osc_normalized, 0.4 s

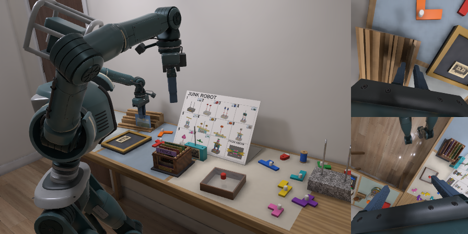R 377 -177 451, 0 0 -100, 0 100 0, 110. L 209 644 91, 0 0 -100, -53 -85 0, 22. Base. Camera 354 -1004 682, 3 94 -35, 100 -6 -6

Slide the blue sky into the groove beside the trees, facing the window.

[0.000, 0.000, 0.000, 0.000, 0.000, 0.000, -1.00, 0.001, 0.001, -0.004, 0.000, 0.000, 0.000, 1.00, 0.000, 0.000, 0.000]
